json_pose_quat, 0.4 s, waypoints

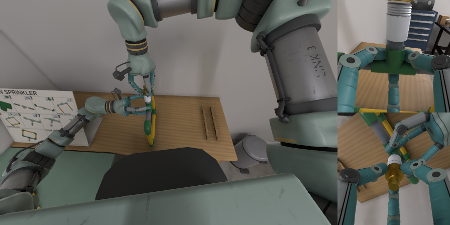R 448 42 299, -3 0 -100, 94 34 -3, 23, tips 0 -19 146, 17 10 146, -17 10 147. L 450 46 202, -7 -100 -3, -83 4 56, 29, tips 0 23 146, 20 -7 146, -20 -12 145. Base. Head -7 53. Camera 100 -7 603, 60 -7 -80, -12 -99 0
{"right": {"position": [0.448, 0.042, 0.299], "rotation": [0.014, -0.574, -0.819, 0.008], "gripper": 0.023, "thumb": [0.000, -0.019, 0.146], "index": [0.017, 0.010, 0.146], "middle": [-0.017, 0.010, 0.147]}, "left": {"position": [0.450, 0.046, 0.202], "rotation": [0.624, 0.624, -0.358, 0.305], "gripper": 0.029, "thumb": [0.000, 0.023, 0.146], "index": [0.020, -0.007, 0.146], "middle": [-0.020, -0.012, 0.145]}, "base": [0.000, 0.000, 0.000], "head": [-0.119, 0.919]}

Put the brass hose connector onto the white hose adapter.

{"right": {"position": [0.448, 0.042, 0.290], "rotation": [0.015, -0.574, -0.819, 0.007], "gripper": 0.009, "thumb": [0.000, -0.007, 0.141], "index": [0.004, 0.003, 0.140], "middle": [-0.003, 0.001, 0.139]}, "left": {"position": [0.450, 0.046, 0.201], "rotation": [0.624, 0.625, -0.358, 0.305], "gripper": 0.014, "thumb": [-0.001, -0.010, 0.127], "index": [-0.021, 0.011, 0.113], "middle": [0.020, 0.013, 0.108]}, "head": [-0.121, 0.919]}
